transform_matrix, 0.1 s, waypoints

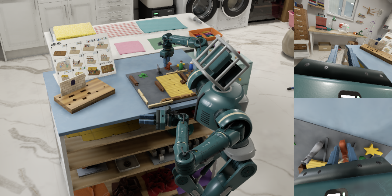R 114 -767 51, 0 0 -100, -78 -62 0, 26. L 454 13 176, 97 -26 0, -26 -97 -1, 30. Base. Camera 720 1378 1225, -18 -82 -55, -98 21 0
right matrix: 0.620 -0.785 0.000 0.114 -0.785 -0.620 -0.005 -0.767 0.004 0.003 -1.000 0.051; gripper: 0.026
left matrix: -0.008 -0.258 0.966 0.454 -0.011 -0.966 -0.258 0.013 1.000 -0.012 0.005 0.176; gripper: 0.030
base: 0.000 0.000 0.000

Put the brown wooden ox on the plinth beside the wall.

right matrix: 0.620 -0.785 0.000 0.113 -0.785 -0.620 -0.005 -0.767 0.004 0.003 -1.000 0.051; gripper: 0.000
left matrix: -0.008 -0.258 0.966 0.454 -0.011 -0.966 -0.258 0.012 1.000 -0.012 0.005 0.176
